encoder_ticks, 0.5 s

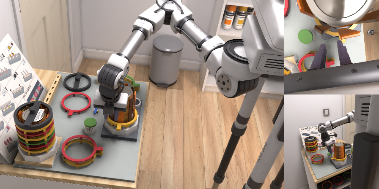R joints 53 105 -100 124 -88 86 161, 636 2 139, 0 -23 -97, -100 1 0, 26. Torso joints 669. Base. Camera 512 894 1005, 2 -77 -64, -99 -9 8
2650,3241,908,3461,1049,3022,3875,26,669,0,0,2048

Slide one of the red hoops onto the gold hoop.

2614,3252,903,3229,1074,3058,3701,29,669,0,0,2048
